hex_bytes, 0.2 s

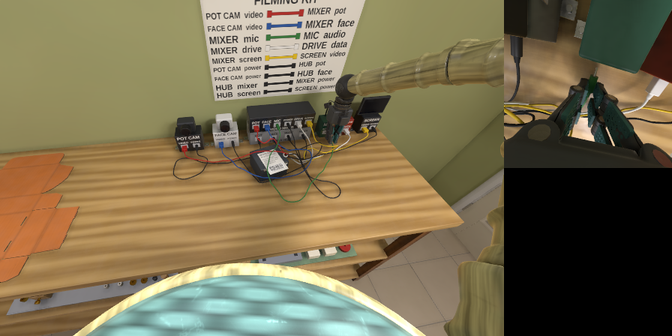R 358 593 713, 1 100 -7, 99 0 15, 11. Base. Head 3 48. Camera 639, 0 75 67, 100 0 0

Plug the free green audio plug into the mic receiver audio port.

83F7FD801800800800FFF800800800800800
